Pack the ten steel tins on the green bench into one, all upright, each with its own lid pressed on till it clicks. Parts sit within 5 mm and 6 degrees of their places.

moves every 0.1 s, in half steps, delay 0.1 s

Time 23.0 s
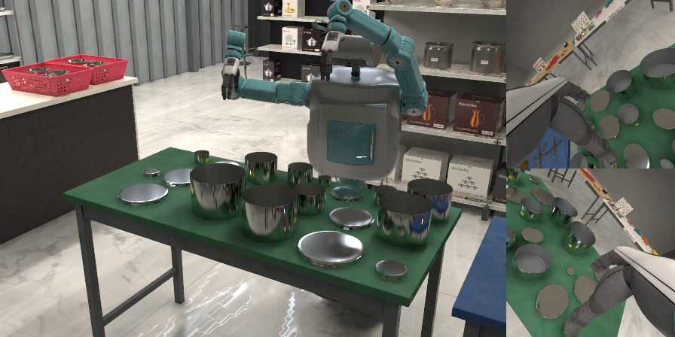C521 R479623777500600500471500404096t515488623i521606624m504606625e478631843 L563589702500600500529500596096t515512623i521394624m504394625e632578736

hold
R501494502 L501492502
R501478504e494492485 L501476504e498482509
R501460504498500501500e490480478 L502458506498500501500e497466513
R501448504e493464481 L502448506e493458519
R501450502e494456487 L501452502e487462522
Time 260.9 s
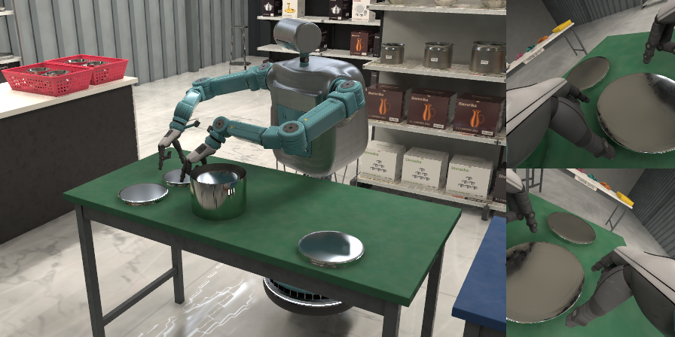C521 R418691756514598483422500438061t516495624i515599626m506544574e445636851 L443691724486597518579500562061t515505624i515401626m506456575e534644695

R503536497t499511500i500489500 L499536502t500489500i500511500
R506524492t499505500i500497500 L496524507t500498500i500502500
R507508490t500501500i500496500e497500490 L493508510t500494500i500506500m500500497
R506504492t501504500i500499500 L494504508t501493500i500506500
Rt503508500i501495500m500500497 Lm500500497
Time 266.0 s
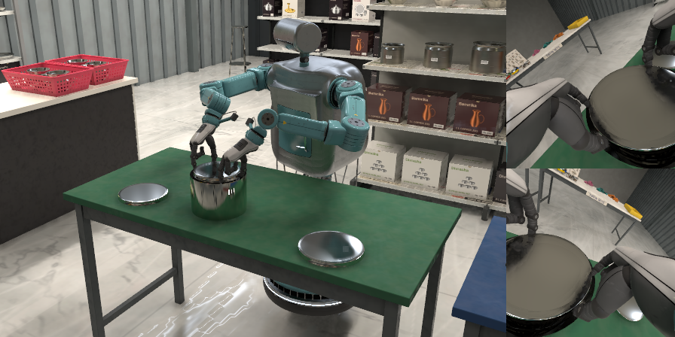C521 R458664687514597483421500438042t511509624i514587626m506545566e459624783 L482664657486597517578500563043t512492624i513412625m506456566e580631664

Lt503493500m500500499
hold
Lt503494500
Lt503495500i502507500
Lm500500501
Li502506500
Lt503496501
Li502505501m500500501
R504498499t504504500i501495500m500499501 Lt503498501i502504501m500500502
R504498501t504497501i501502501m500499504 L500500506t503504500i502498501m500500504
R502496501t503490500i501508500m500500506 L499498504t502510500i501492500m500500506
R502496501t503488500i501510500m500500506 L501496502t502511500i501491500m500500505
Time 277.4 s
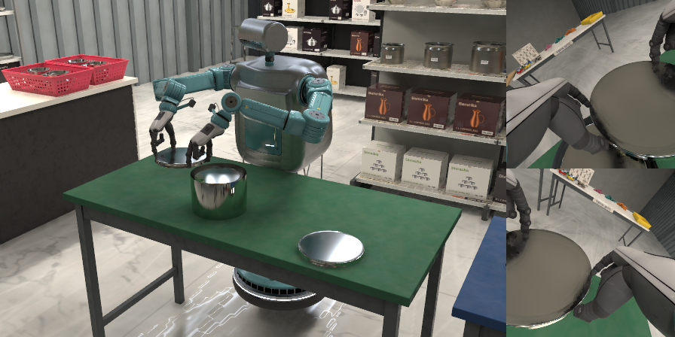C521 R424655698516598486433500426043t510508624i514588625m506544566e410622793 L456655669483597514566501575044t511494624i513413625m506456566e550628679

R588486467e538490450 L577488477
R588490465e542492449 L576492475
R588496465e544494450 L576498475
R586504466e547498452 L575504477
R575520471e541506462 L564522482
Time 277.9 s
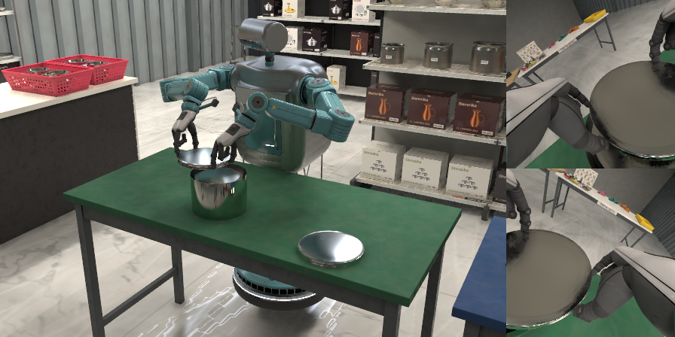C521 R445654690516598486433501426043t510508624i514588625m506544566e419620781 L477654661483597514566501575044t511494624i513413625m506456566e570627678

R560532477 L548532487500504500500
R537524485 L524526496
L505508503
R508500498
hold
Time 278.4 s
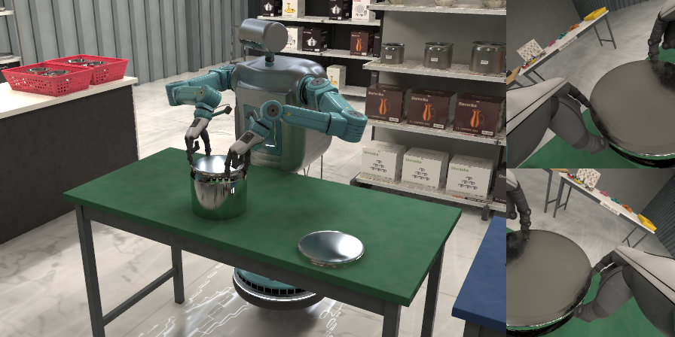C521 R454659686516598486433500426043t510508624i514588625m506544566e426622774 L486659658483598514566500575044t511494624i513413625m506456566e581629680

R508500498 L496502507
R506510500 L496512509
R507522502 L495522512
R506526500 L494526510
R508522498 L496522507e502502501
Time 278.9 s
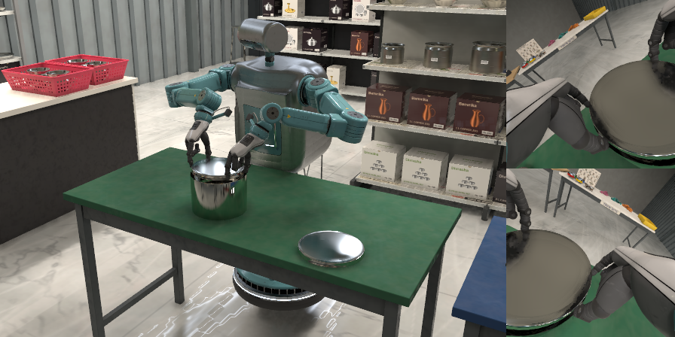C521 R454662687516598486433500426043t510508624i514588625m506544566e426624775 L486662659483598514566500575044t511494624i513413625m506456566e582629680

R508512498 L496512507
L496506507
hold
hold
R506502498t505505501i502494501 L497506505t504495500i502505500
R504500499t504498501i501500501m500500504 L499504502t504501501i502499501m500500503
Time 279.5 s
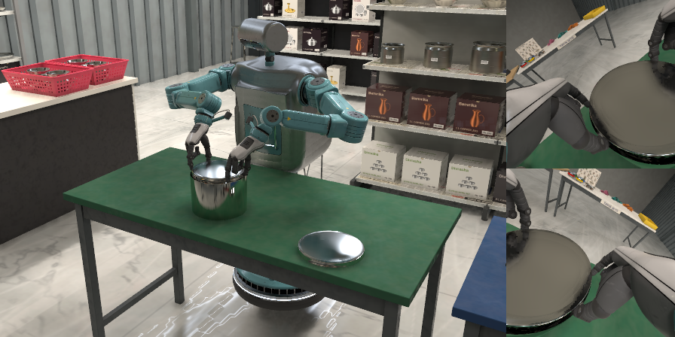C521 R454664687517598486433501426042t510508624i514588625m506544566e426625775 L486664659483598515566500575044t511494624i513413625m506456566e582629680

R502500499t503491501i501507501m500500506 L499502502t503508500i502493500m500500506
R501494502t503489500i501509500m500500506 L500498500t503510500i502491500m500500506
R499478502t504490499i501509499m500500505 L502480499t503510500i501491500m500500506
R497462503t504494499i501504499 L505464496i501495500
R497472503t501498500i500501500 L504472499t501501500i500499500m500500502
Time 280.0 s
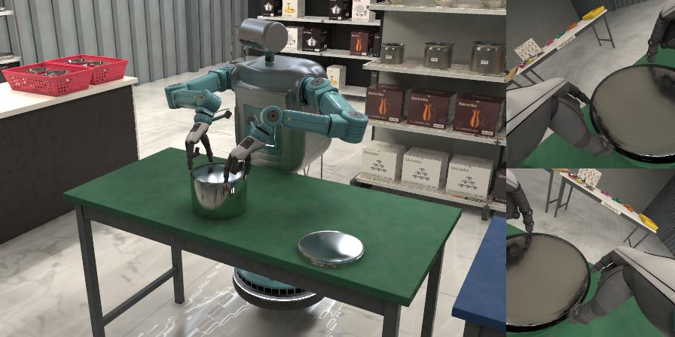C521 R454662687517597485433500426057t514498625i515597626m506544572e425625776 L486662658483597515567500574058t515503625i515403625m506457573e583629680

R499490502 L502490499i500502500
Rt500501500i500499500
Rt500501500
R500502500t500502500i500498500 L500500500t500499500i500502500
R505508495498500501500t500505500i500495500 L494506502t500496500i500505500
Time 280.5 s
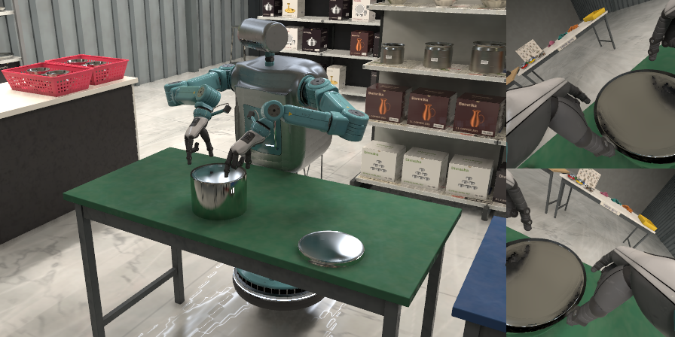C521 R454658688517597485433500426059t515496624i515597625m506544574e425623776 L487659658483597515567500574059t516504625i515403625m506457574e583628680

R509516489i500495500 L489514505
R511520487t500504500i500495500 L486518508t499497500i500504500
R511520487t500503500 L488518508t499497500
R511518487t500509501i500492501m500500498 L488518508t500497500
R511520489t500501500i500498500m500500501 L488520508t500501500
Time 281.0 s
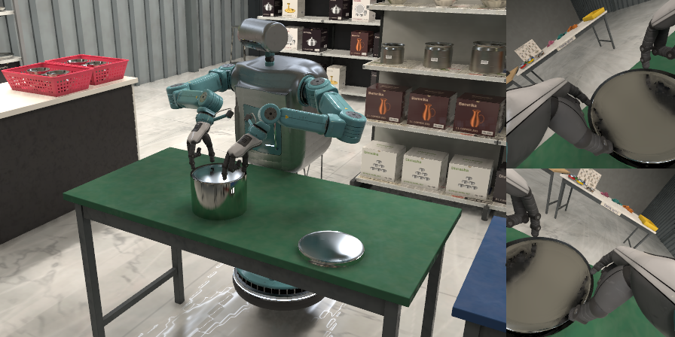C521 R456663685517597485433500426050t515502625i515590625m506544574e427625774 L484662660483597515567500574051t515499625i515409626m506457574e581629680

R508526492i500501500m500500501 L493526506t500497500i500505500m500500499
R503530497t500497499 L499530502t500500499i500501500m500499500
R502530501i500504500e500508500 L501530502502500499500t501498500i500502500
R502530499i500501500 Lt501498500i500498500m500500501
Rt501497500 Li500498500
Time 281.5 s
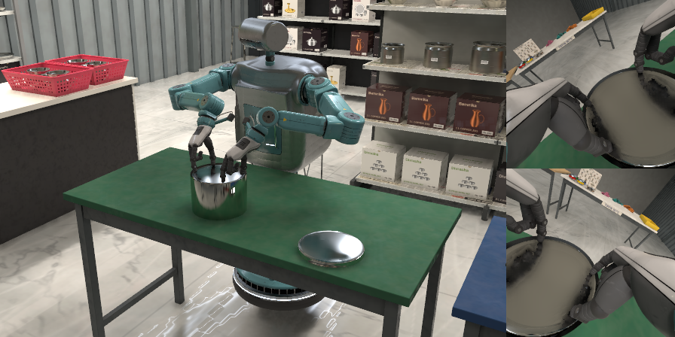C521 R457665684517597484433500426047t515505624i515590626m506544574e429626773 L483665661483597515567500574050t514499624i515412625m506456574e579631680

R501526498 L500526500t501497501
R501512498 L499512498i500498500
R500494500t501497501 L501492498t501497501i500497500m500500499
R488470510t501496501 L511468487t501497500
R477448521t500499500i500501499 L523448479
R481458520t499501500 L521460486t500501500i500501500
